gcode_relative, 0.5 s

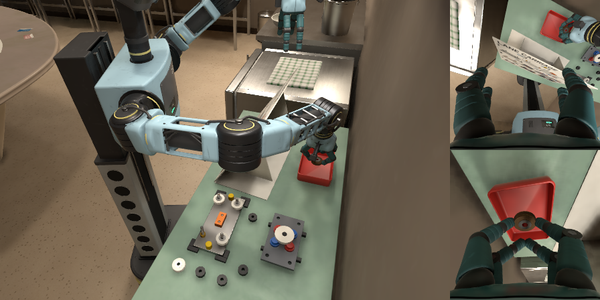R 593 -98 83, 15 27 -95, -88 47 0, 29, tips 19 -22 131, 19 22 131, -19 6 126, -19 -6 126. L 491 88 401, 0 0 -100, 0 -100 0, 112, tips 19 66 131, 19 -66 131, -19 -66 131, -19 66 131. Base. Camera 317 -783 729, -4 75 -67, 100 1 -5

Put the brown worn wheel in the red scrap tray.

T1 G91 G1 X1.2 Y-0.3 Z-37.6 A0.0 B0.0 C0.0 S13.6
T2 G91 G1 X-0.4 Y0.0 Z0.2
